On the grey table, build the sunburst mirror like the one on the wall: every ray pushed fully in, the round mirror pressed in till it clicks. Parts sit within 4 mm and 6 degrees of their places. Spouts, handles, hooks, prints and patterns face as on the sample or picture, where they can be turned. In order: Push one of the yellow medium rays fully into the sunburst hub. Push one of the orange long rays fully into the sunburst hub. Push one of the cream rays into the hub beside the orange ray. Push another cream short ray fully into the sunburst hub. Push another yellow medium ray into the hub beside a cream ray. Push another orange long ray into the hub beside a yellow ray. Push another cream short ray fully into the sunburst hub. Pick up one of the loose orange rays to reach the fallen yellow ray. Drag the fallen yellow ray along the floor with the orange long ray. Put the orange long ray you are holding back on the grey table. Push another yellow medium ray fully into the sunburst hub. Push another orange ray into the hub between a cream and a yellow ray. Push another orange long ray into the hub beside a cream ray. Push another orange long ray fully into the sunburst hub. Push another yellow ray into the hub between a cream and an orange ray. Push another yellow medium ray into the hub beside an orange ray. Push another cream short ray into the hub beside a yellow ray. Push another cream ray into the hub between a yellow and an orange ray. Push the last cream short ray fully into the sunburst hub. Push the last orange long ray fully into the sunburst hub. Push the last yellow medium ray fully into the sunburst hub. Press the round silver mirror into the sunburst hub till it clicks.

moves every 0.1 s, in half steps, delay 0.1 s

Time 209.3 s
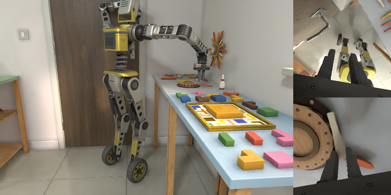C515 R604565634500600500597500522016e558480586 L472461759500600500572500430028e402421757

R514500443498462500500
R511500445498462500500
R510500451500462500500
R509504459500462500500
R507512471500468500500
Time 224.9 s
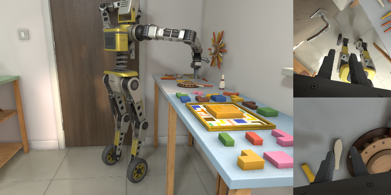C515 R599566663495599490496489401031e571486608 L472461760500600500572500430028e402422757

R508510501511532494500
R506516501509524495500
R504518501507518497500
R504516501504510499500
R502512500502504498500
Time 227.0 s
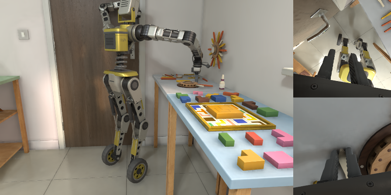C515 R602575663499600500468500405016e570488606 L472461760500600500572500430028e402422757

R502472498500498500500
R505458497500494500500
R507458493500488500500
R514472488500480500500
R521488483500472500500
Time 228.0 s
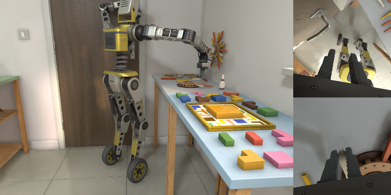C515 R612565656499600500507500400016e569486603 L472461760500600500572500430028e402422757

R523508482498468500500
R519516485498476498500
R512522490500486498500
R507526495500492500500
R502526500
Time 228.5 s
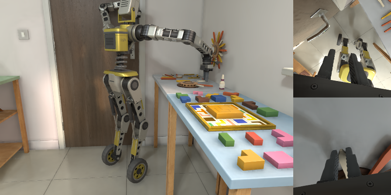C515 R617568652500600500528500404016e569487604 L472461760500600500572500430028e402422757

R500518500
R500510500e500496502
Re503494505
hold
hold
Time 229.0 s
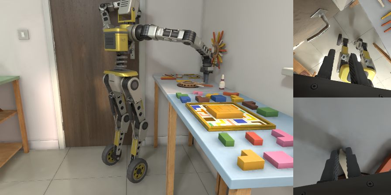C515 R617573652500600500530500405016e570487606 L472461760500600500572500430028e402421757

hold
R496500499
R490500496
R485500493
R481502493500500502500
R477504492
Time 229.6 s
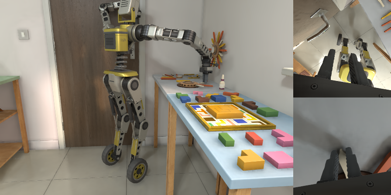C515 R615572651500600500530500405016e570487604 L472461760500600500572500430028e402422757

R470506487497498506500
R470502487
R472502487
R472504487
R472504487497500504500
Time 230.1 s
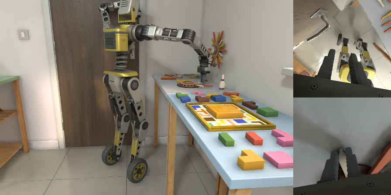C515 R610573650500600500530500405016e568486601 L472461760500600500572500430028e402422757

R466506484497500508500
R461510481
R459510479494500511500
hold
R459512481491500515500
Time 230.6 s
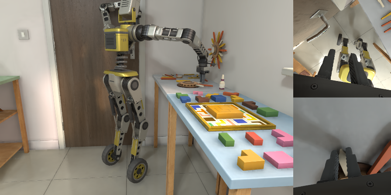C515 R610572650503600502530501405016e567485598 L473461760500600500572500430028e402422757

hold
R461512481
R478508488497500508500
R494504497500500502510
R498502498500500502508
hold
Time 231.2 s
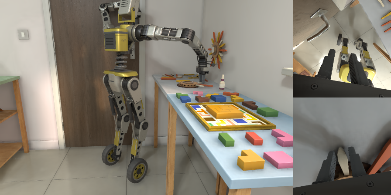C515 R609573649503600502530501405024e566485598 L472461759500600500572500430028e402422757

R502500502
R501498504
R500490502
R498482500
R495472507
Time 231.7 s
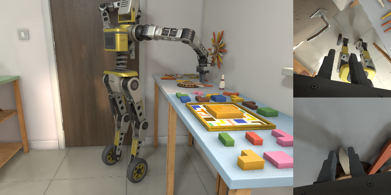C515 R609571650502600502530501405024e567485598 L472461760500600500572500430028e402422757

R489466518500502500508
R478474537
R468488556500504500500
R459498574498506502500
R451500589500508502500
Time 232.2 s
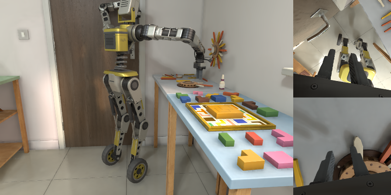C515 R604565659502600502527501404032e567484599 L472461759500600500572500430028e402422757

R446500594500508500500
R444500594500508500500e524512565
R444500594500510502500e523508571
R446500594500510502500
R446500594500508502500
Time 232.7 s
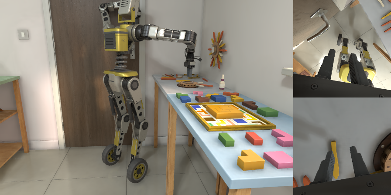C515 R589565685501600501519501402032e574488615 L472461759500600500572500430028e402421757

R443500596500508502500
R443500596500510502500
R446500594500510500500
R446500594500508500500
R446502594500508502500
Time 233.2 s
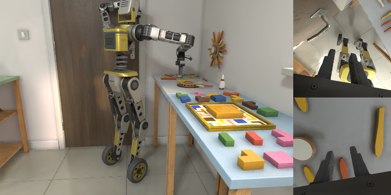C515 R574565711501600500511500401032e576492638 L472461760500600500572500430028e402422757

R449504589500508502500e481508590
R452508579500506500500
R463514563502504500500
R472520544502504500500
R485516526
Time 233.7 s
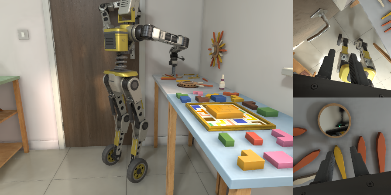C515 R563567731500600500506500400032e571496661 L472461760500600500572500430028e402422757

R494510511
R499506504500500500500
hold
hold
hold
R498512498
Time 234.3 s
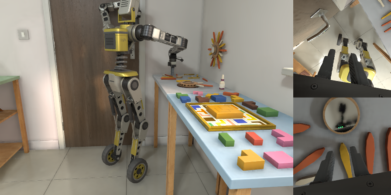C515 R561570735500600500504500400032e569497665 L472461760500600500572500430028e402422757

R497524495
R497526495
R498518498
R500510500
hold
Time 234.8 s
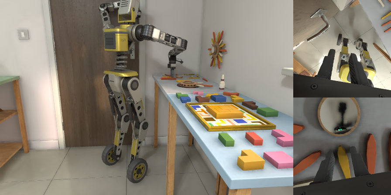C515 R560574734500600500504500400032e568500665 L472461760500600500572500430028e402422757

hold
R500500500500500500468
hold
hold
hold
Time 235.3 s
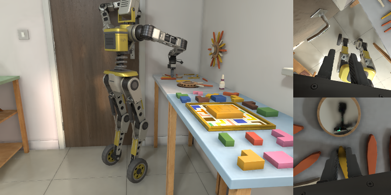C515 R560575734500600500504500400016e568500665 L472461760500600500572500430028e402422757

R500498500
R500490500
R502478498
R508464491
R514456478
R530464456
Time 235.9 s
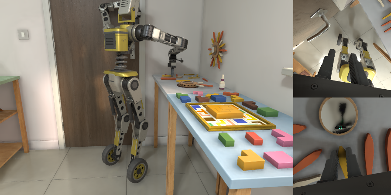C515 R561570733500600500504500400016e569498663 L472461760500600500572500430028e402422757

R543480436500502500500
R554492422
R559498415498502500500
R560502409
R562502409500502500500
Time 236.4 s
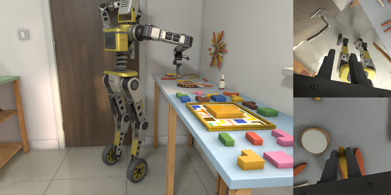C515 R573565715500600500503500400016e575494645 L472461759500600500572500430028e402422757

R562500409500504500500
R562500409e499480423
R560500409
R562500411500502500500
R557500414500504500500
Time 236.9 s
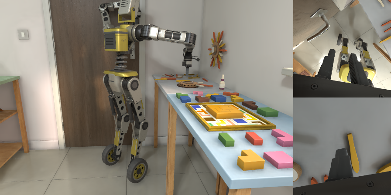C515 R588565693500600500501500400000e575489623 L472461760500600500572500430028e402422757

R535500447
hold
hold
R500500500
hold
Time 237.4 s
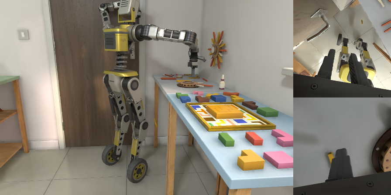C515 R597565679500600500499500400000e573488614 L472461760500600500572500430028e402422757

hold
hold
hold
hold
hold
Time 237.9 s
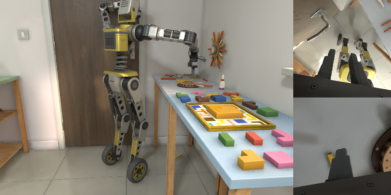C515 R597565679500600500499500400000e573488614 L472461760500600500572500430028e402422757

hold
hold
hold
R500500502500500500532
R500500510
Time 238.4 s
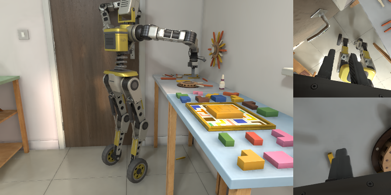C515 R597565679500600500499500400000e573488614 L472461760500600500572500430028e402422757

R501500520500498500500
R504500539
R505500558500496500500
R505500578500494500500
R506500594500494500500
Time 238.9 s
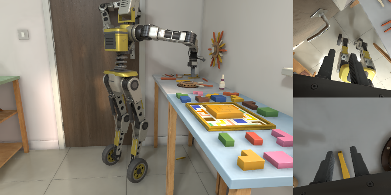C515 R598565687500600500501500400032e575490621 L472461759500600500572500430028e402422757

R509500605500494500500
R508500607500494500500
R506504598500494498500
R506508586500494498500
R505514566500494500500
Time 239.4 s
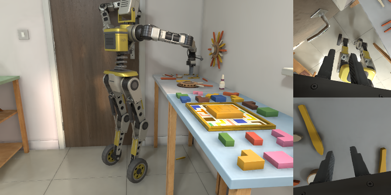C515 R600566714499600500507500400032e574493648 L472461760500600500572500430028e402422757

R504520547
R502518527
R502512511502500498500
hold
R502502500
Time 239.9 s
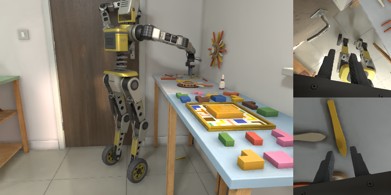C515 R600570725499600500510500400032e570496662 L472461760500600500572500430028e402422757

hold
hold
R496512497
R494524497
R494526497
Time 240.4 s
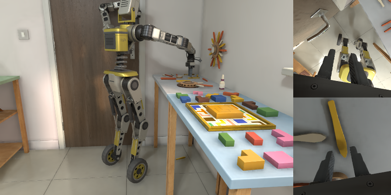C515 R600571725500600501510501400032e570497662 L472461760500600500572500430028e402422757

R496518499
R500510500
hold
hold
R500500500500498500482
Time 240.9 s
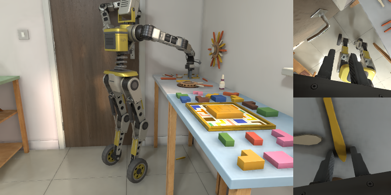C515 R600575725500600500510500400032e569499663 L472461760500600500572500430028e402422757

hold
hold
hold
R500498500
R500488500
R500478500
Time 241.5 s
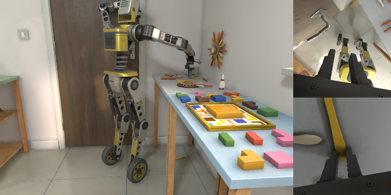C515 R600575725500600500510500401017e569499663 L472461760500600500572500430028e402422757

R499464494500496500500
R500456486500492500500
R501464472500484500500
R501480460500474500500
R502494441498466500500
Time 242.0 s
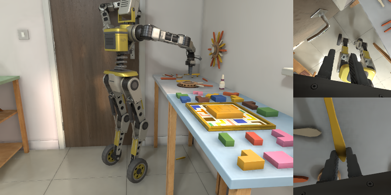C515 R600566720500600501520501402017e572494657 L472461760500600500572500430028e402422757

R502500429500464500500
R501500419500462502500
R500500413500462502500
R501500411500462500500
R501500411500462500500
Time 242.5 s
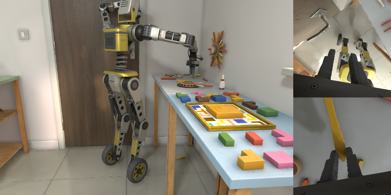C515 R600565700500600500552500415017e576492636 L472461760500600500572500430028e402422757

R501500411500462500500
R501500411500462500500
R501500409498462502500
R503502409498462502500
R503502411500464500500
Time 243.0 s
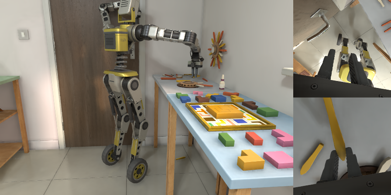C515 R600565675500600500579500439016e573489614 L472461759500600500572500430028e402422757

R501500411500464500500
R501500411500462500500
R503500411500462500500
R501500411500462502500
R501500411500462502500
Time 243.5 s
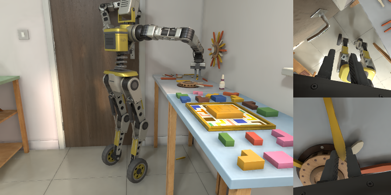C515 R600565651500600500595500470016e565484596 L472461760500600500572500430028e402422757

R501500411500462500500
R503500409498462500500
R503500409498462500500
R503500411500462500500
R500500413500462500500e464486463
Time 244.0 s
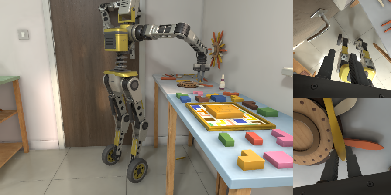C515 R601565626500600499600500505016e555478583 L472461760500600500572500430028e402422757

R500500415500460500500e465488470
R502500425500462500500e471490477
R502504438500464500492e480494485
R500512453500470500492
R502518466500478500492
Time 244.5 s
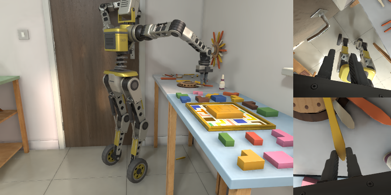C515 R601566606500600500592500539016e547475576 L472461760500600500572500430028e402422757

R499526480498488500500
R501528494500494500500
R500522498
R500512500
R500506500
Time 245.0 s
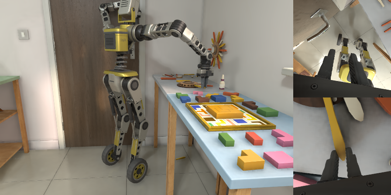C515 R601572602500600500589500546016e548475576 L472461760500600500572500430028e402422757

R500502500
hold
hold
R497500504
R497500508500498500500
R496500513
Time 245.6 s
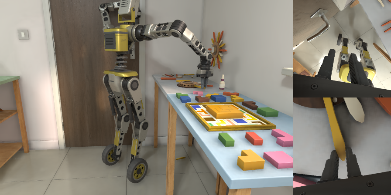C515 R601573603500600500589500546016e548475577 L472461759500600500572500430028e402422757

R493500519502500500500
R490500523
R487500528
R487498530502498502500
R487498528
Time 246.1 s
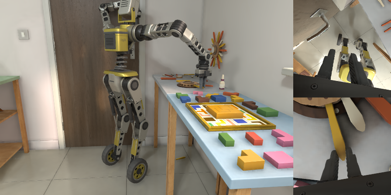C515 R599573607500600500589500546016e548475577 L472461759500600500572500430028e402422757

R487500528
R487500530
R486498532506500503500
R485500540
R485500542
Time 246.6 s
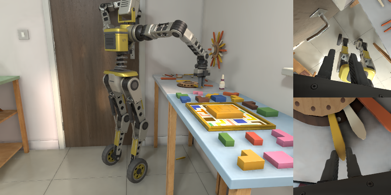C515 R598572609500600498589500546016e549475577 L473460759500600500572500430028e402422757

hold
R485498542
L495502505
R485500540
R490500523506498503500 L497502506
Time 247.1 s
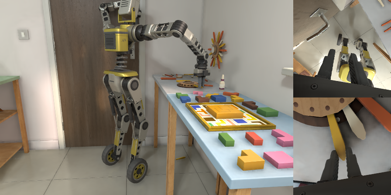C515 R598572609501600497589500546016e549475577 L472460759500600500572500430028e402422757

R497500506502500500510 L499502506
R497500504500500500509
R501498496
R503492496
R500480498 L502500498
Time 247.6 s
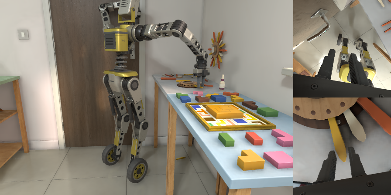C515 R597572610501600497589501546025e549475578 L472461760500600500572500430028e402422757

R496470512
R491466531500500500507 L498500502
R486476559
R478490582 L500500500
R474498597
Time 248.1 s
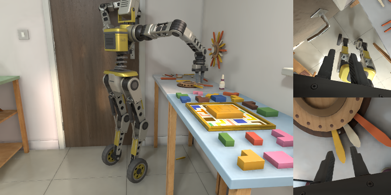C515 R595565619501600497589500546032e548474577 L472461760500600500572500430028e402422757

R472500605502500500500
R470500608
R470500608
R472500609
R472500609e548526565
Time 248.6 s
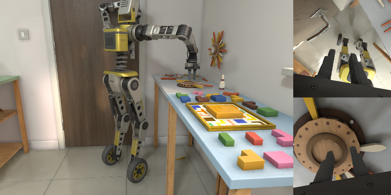C515 R588565648501600497589500546032e559480587 L472461759500600500572500430028e402422757

R472500609502500500500e546522575
R470500608e543520580
R470502608
R472500607
R472500609
